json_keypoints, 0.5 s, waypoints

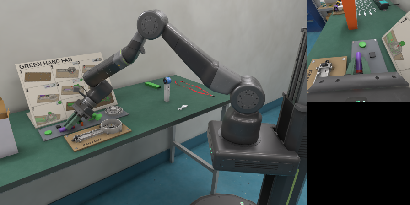R 788 8 827, 58 54 -61, 68 -73 0, 17. Base. Camera 312 840 1335, 11 -91 -41, -99 -12 0
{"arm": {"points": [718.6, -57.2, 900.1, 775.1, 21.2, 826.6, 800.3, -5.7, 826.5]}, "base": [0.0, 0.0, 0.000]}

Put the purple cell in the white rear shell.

{"arm": {"points": [699.3, -48.3, 917.1, 761.6, 23.9, 843.5, 775.3, 9.2, 843.5]}, "base": [0.1, 0.1, 0.000]}
